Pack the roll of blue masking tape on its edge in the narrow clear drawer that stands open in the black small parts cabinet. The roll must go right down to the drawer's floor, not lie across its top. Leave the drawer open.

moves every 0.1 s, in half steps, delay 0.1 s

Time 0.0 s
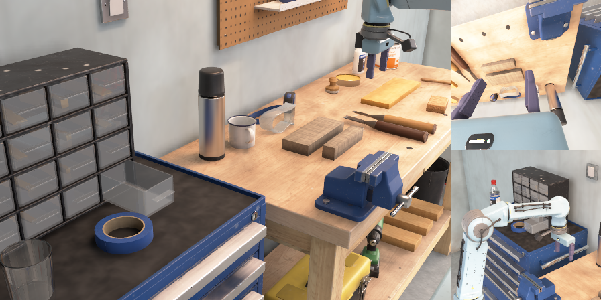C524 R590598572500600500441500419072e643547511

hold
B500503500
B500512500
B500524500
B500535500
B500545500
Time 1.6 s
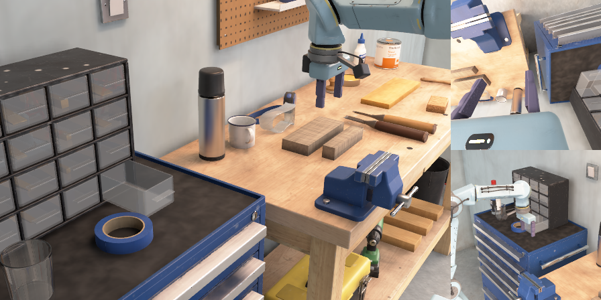C524 R550598519500600500441500420072e605547459

B500513500
hold
hold
hold
hold
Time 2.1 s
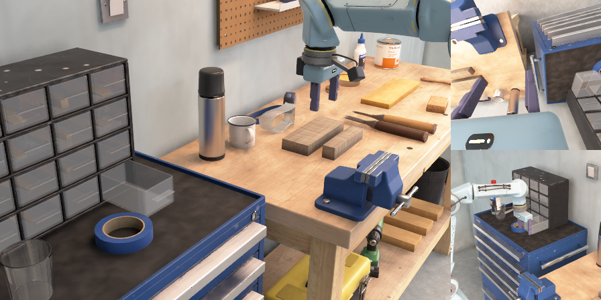C524 R548598516500600500440500420072e601547454

hold
R475500487
R448502470
R424504458502498502500
R413504450502496504500
R407508446502494504500
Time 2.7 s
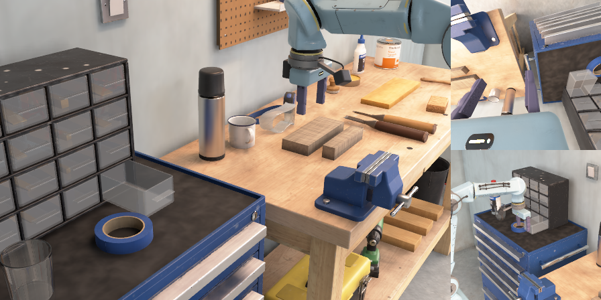C524 R538598510499600501441500419072e597548454

R403510447502494506500
R403510447502494506500
R403512447504494506500
R403516449504492506500
R405518449502492506500
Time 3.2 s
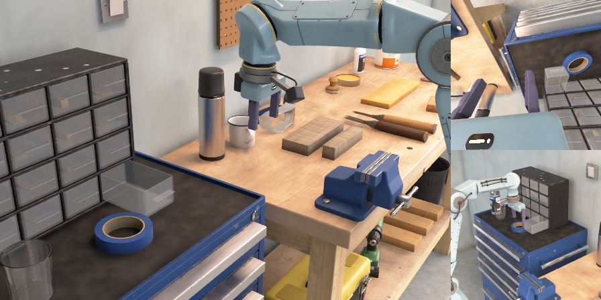C524 R512601495495600503445500416072e586551453

R405520451502494506500
R405522451502494506492
R406526453504494508500
R406530457504494508489
R406534457504492508500
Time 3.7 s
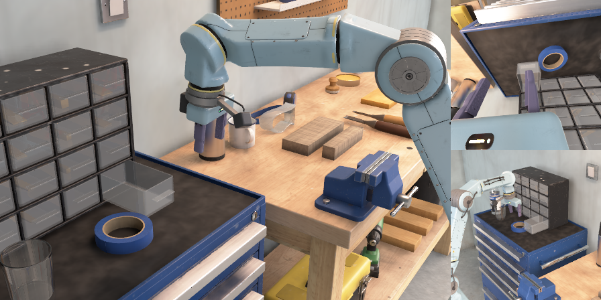C524 R489606482490599505450499413064e570558452

R406540459504492508491
R408544462504492508500
R410550466504490508489
R415562472504490510500
R421570476504490510500
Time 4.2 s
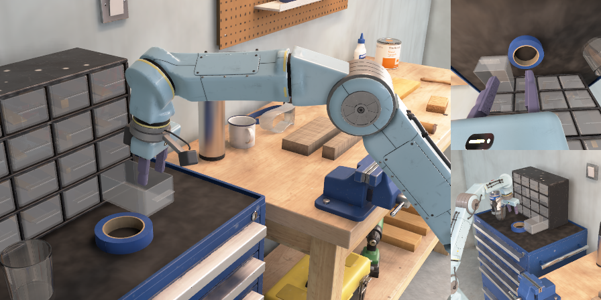C524 R464616470483598508457500410047e551570450

R433576483504492508500
R449578490502494506500
R472566497
R490546500
R498522500
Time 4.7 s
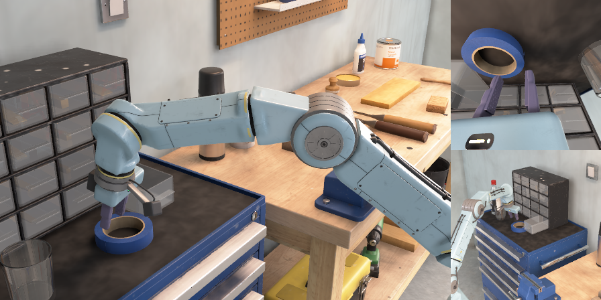C524 R446637464476597509464500407040e539582449

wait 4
R500500502
hold
R500500502
hold
hold
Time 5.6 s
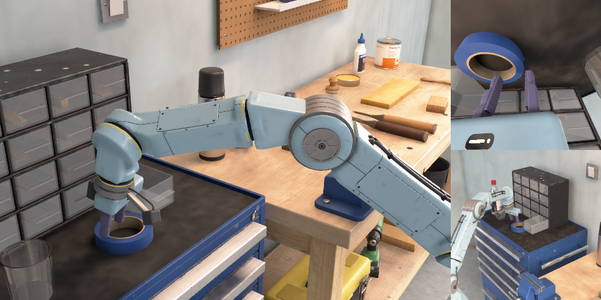C524 R446640465476597509464500407040e538583449

hold
R496512502
R492524506
R492532506
R498534504
R502532502
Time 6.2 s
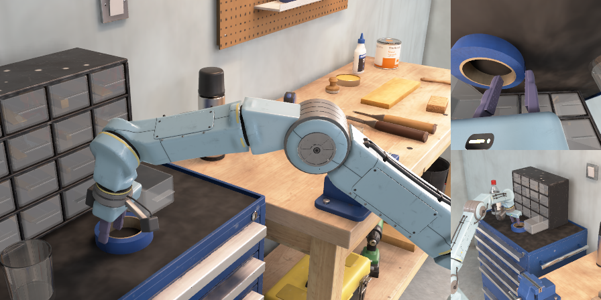C524 R445645466476597509464500407040e537585450

R502528502
hold
R500506502
hold
R500500500500500500460
hold
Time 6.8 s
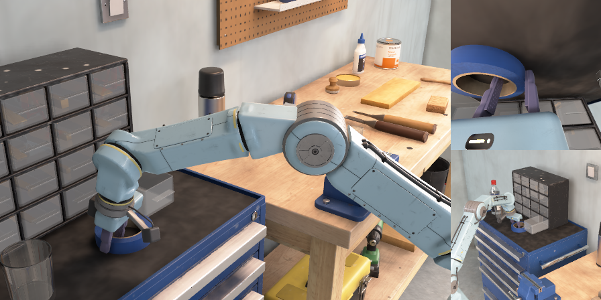C524 R445650466476597509464499407040e536585450

hold
hold
hold
hold
hold
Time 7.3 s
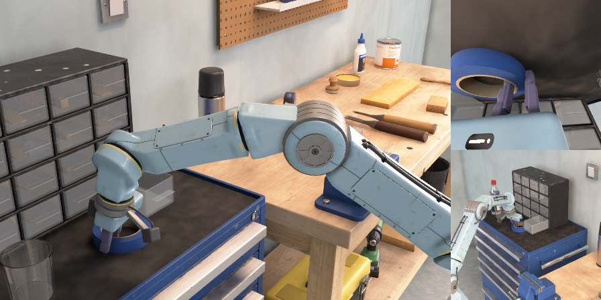C524 R445650466476597509464500407019e536585450

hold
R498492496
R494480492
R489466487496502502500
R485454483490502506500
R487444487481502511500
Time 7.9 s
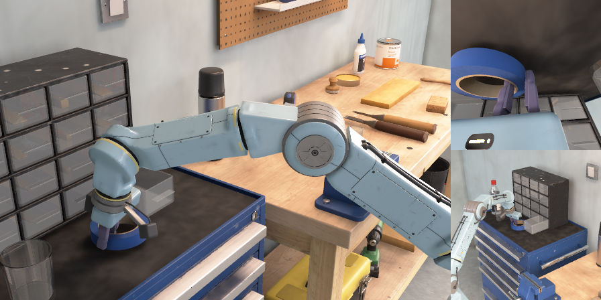C524 R444647465476597508464499407018e536586450

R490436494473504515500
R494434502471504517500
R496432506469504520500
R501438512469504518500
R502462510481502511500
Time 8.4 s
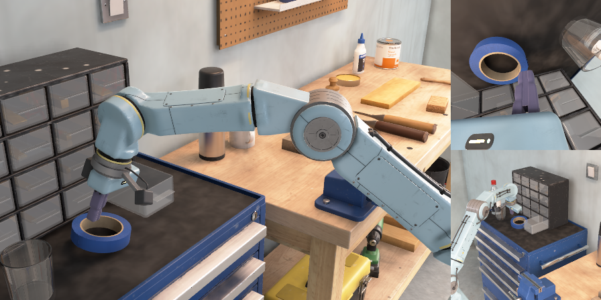C524 R441629463463592486462472412000e541581457

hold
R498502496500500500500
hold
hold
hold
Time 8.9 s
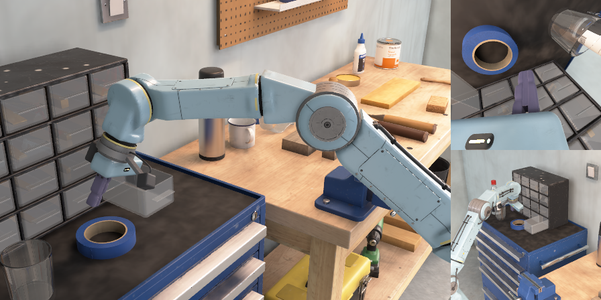C524 R441624464458588479463463415000e543580460

R500508496506494500500
R498518490514488497500
R497524486522484497500
R497528488526482497522
R498530490528480497500
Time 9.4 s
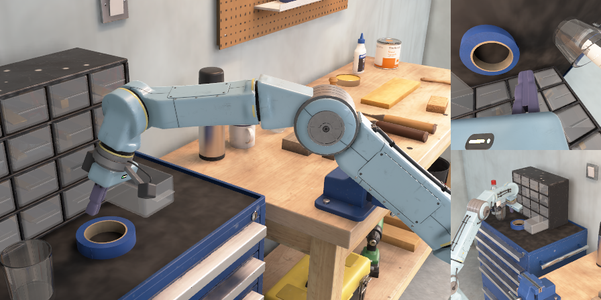C524 R441628462461591486471474408000e542581458

R498534490528480495540
R498534492528480495500
R498530494524482497500
R498530496516488497500
R500526498510494500500
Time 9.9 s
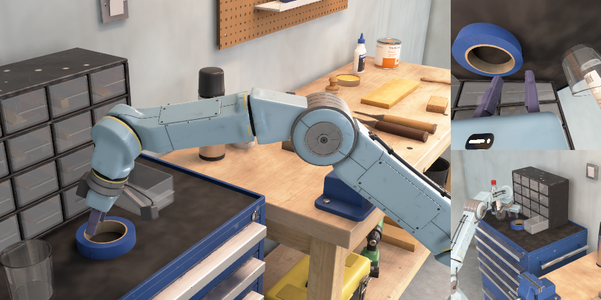C524 R440637460465594502488497401040e539582452

R500516498
hold
hold
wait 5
R498514500
R498528502
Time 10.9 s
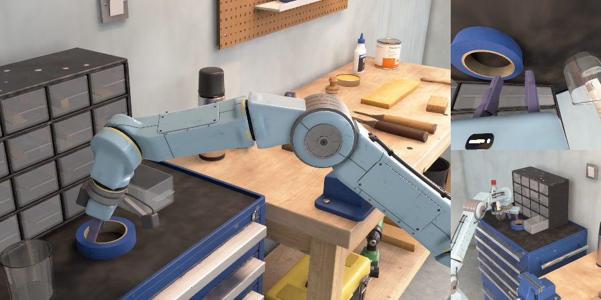C524 R440640460465594504489500401040e539582450

R500536504
R500534504
R500530502
R500526502
hold
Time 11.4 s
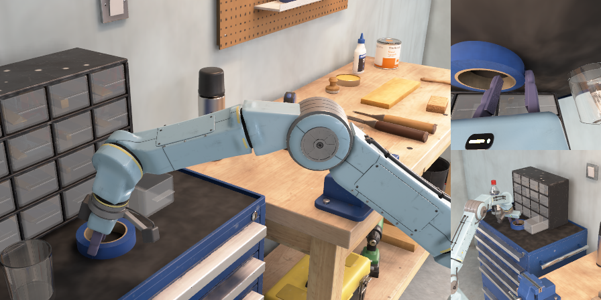C524 R440648460465594504489500401040e537584451

hold
R500500500
R500500500500500500460
hold
hold
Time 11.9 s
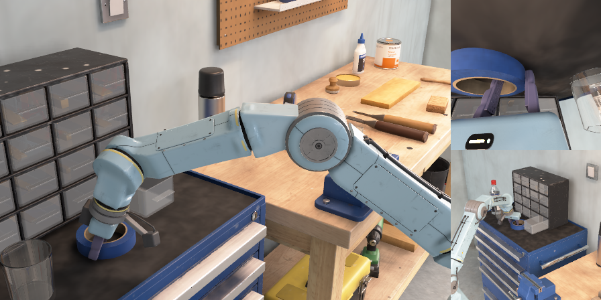C524 R440650461465594504489500401036e537584451

hold
hold
hold
hold
hold
R500492500
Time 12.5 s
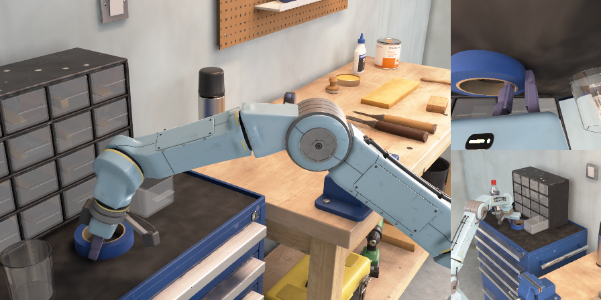C524 R440650461465594504489500401018e537584451

R500480500
R498462498492502502500
R496448498484504507500
R496440502476506509500
R498436506471508511500
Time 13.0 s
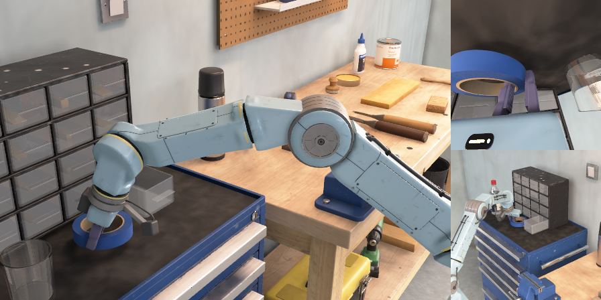C524 R440642460463593499488494401018e539583453

R501436512467510514500
R503434516467510516500
R507436520467508514500
R509436522467508514500
R511438527467510514500
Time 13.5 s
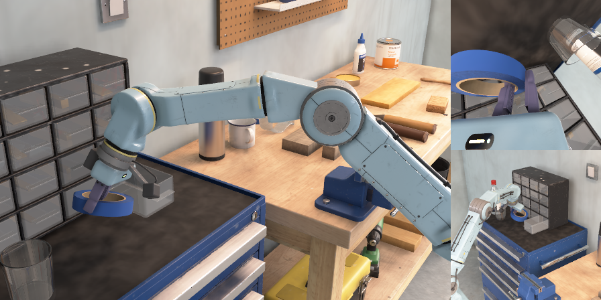C524 R440625463452584476482463409018e545579463

R514442531469510514500
R516444535469508514500
R518448537467508516500
R520454541467510516500
R522458545467510514500
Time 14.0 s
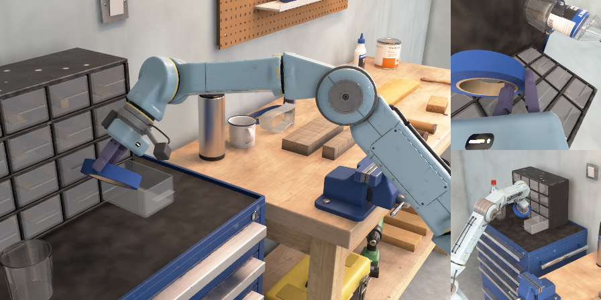C524 R443610471441569458481438424018e554575475

R524460547467508514500
R524466549467508514500
R526474549469508514500
R526480549469510514500
R526484549467510514500
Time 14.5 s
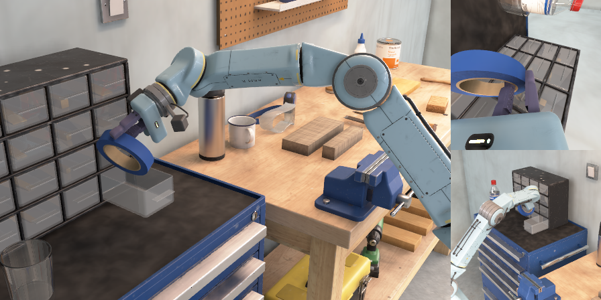C524 R450599485429543445485414452018e563574487

R526488549467508514500
R526494547469508514500
R524498545467510514500
R522502543469510514500
R520508539473508513500
